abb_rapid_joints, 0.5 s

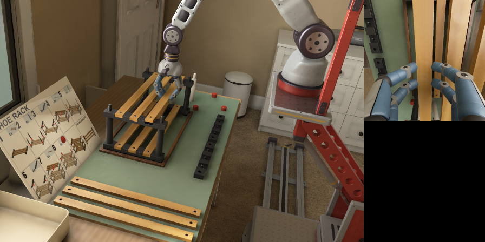R joints -9 44 114 0 23 9, 668 80 198, 0 0 -100, 100 0 0, 24, tips 18 -19 146, 18 20 146, -18 20 146, -18 -20 146. Torso joints 573. Base. Camera 327 1425 855, 17 -86 -49, -96 -25 11
MoveAbsJ [-9.1,44.0,113.5,0.4,22.5,8.6], vmax, fine, tool0;
g_MoveTo 23.9;
Set_thumb [18.5,-19.4,146.0];
Set_index [18.4,20.5,146.1];
Set_middle [-18.4,20.3,146.0];
Set_ring [-18.4,-19.7,145.8];
Set_torso [573.1];
Set_base [0.0,0.0,0.0];

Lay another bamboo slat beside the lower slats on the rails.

MoveAbsJ [-9.1,45.1,113.1,0.4,21.8,8.6], vmax, fine, tool0;
g_MoveTo 9.0;
Set_thumb [18.5,-2.7,139.2];
Set_index [18.4,-4.8,134.7];
Set_middle [-18.4,-5.0,134.7];
Set_ring [-18.4,4.0,135.3];
